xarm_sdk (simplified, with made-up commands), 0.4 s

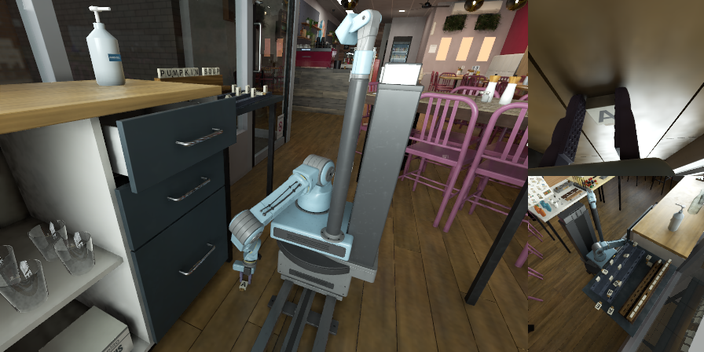R 283 212 15, -5 21 -98, -98 -17 1, 31. Base. Camera -127 988 982, 37 -83 -42, -91 -42 3
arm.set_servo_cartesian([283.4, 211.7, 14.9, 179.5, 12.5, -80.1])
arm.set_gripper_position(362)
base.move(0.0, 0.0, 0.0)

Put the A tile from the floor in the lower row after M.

arm.set_servo_cartesian([282.9, 211.9, 26.1, 179.5, 12.5, -80.1])
arm.set_gripper_position(248)
